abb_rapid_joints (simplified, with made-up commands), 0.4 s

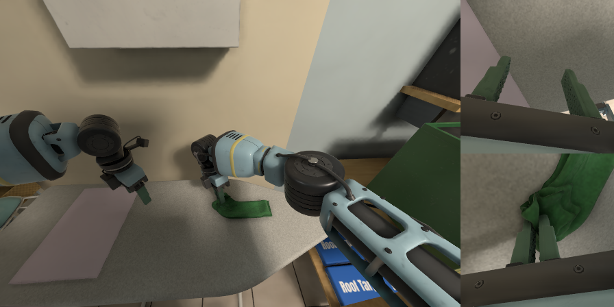R joints 102 -13 -103 44 -80 96 -72, 486 48 896, -27 -21 -94, -73 -59 34, 7. L joints 120 60 -102 117 94 -86 27, 425 286 1003, 0 0 -100, -49 -87 0, 66. Torso joints 464. Base. Head 2 40. Camera 161 3 1391, 76 2 -65, 3 -100 0
T_ROB_R: MoveAbsJ [102.2,-13.4,-103.0,43.9,-79.8,96.1,-71.6], v10, fine, tool0;
T_ROB_R: g_MoveTo 6.7;
T_ROB_L: MoveAbsJ [120.3,59.7,-102.0,117.4,93.9,-85.7,27.3], v10, fine, tool0;
T_ROB_L: g_MoveTo 65.9;
Set_torso [464.0];
Set_base [0.0,0.0,0.0];
Set_head [1.8,40.2];

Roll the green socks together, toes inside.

T_ROB_R: MoveAbsJ [106.3,-1.5,-101.6,69.0,-84.8,84.7,-65.1], v300, fine, tool0;
T_ROB_R: g_MoveTo 5.9;
T_ROB_L: MoveAbsJ [120.3,59.8,-102.0,117.4,93.9,-85.6,27.2], v10, fine, tool0;
